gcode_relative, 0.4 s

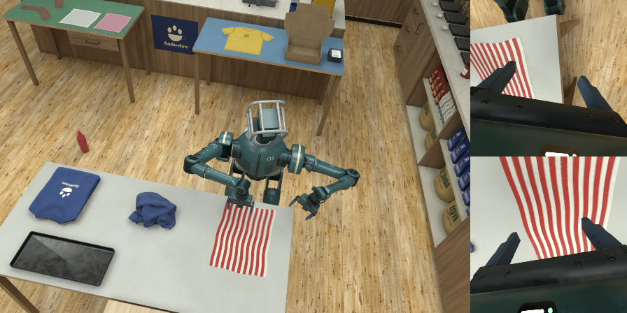R 413 -53 971, 0 0 -100, 0 100 0, 110. L 311 274 910, 1 -36 -93, 36 87 -33, 110. Base. Camera 1494 -4 2618, -66 -6 -75, -18 98 7

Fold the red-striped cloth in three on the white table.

T2 G91 G1 X1.1 Y-65.8 Z-6.0 A-2.2 B-5.2 C-18.0 S110.0
